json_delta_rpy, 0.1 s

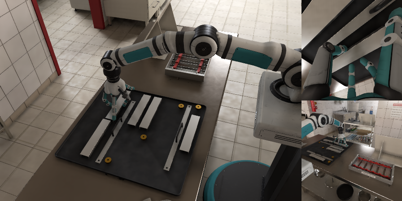R 788 95 28, 0 0 -100, 100 0 0, 50, tips 0 -33 147, 111 -36 130, 19 26 147, -19 27 147, -109 -35 133. Base. Camera 278 907 933, 27 -67 -69, -94 -34 -4

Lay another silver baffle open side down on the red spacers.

{"arm": {"position": {"x": -0.6, "y": 0.4, "z": -2.8}}}
